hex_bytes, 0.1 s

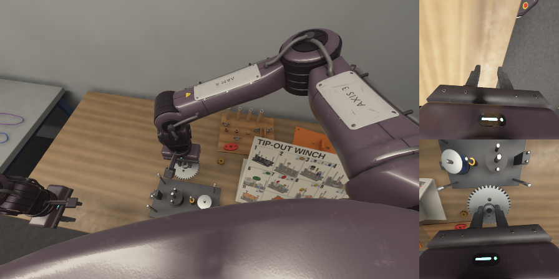R -85 609 250, 0 100 1, -99 0 14, 25. L -448 651 97, 0 100 0, -9 0 -100, 39. Base. Head -10 60. Camera 1613, 0 87 50, 100 0 0

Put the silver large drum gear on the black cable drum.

92985F7AB8017FE7ABFED800800800800800800A5B800800800800800
